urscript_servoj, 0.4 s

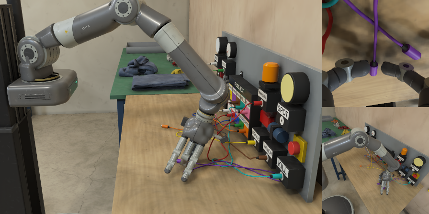R joints 17 62 -8 75 -15 74 69, 584 -214 14, -32 10 -94, -41 -91 5, 16, tips 0 -21 158, 30 125 157, 0 19 160, -30 119 162. Torso joints 797. Base. Camera 431 -1255 573, 6 95 -32, 100 -7 -1
servoj([0.2898, 1.0776, -0.1368, 1.3093, -0.2583, 1.2975, 1.2028])
rq_move(228)
set_thumb([0.000, -0.021, 0.158])
set_index([0.030, 0.125, 0.157])
set_middle([0.000, 0.019, 0.160])
set_ring([-0.030, 0.119, 0.162])
set_torso([0.797])
set_base([0.000, 0.000, 0.0000])

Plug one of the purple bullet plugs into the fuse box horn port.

servoj([0.2900, 1.0970, -0.1362, 1.3026, -0.2492, 1.2767, 1.2092])
set_middle([0.000, 0.020, 0.160])
set_ring([-0.030, 0.124, 0.156])
